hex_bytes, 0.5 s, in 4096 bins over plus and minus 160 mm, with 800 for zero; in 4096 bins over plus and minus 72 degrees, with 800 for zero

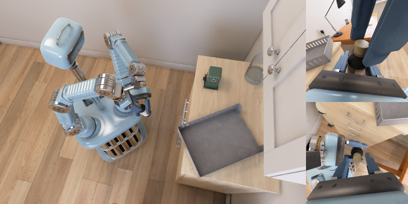R -121 899 400, 42 91 1, 38 -16 -91, 50. L -92 959 382, 12 31 -94, -92 40 1, 49. Camera 1895, -4 91 42, 100 4 0

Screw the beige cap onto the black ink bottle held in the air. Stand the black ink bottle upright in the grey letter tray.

80C81D7018008008007918AE38597A82C7E56F48AA
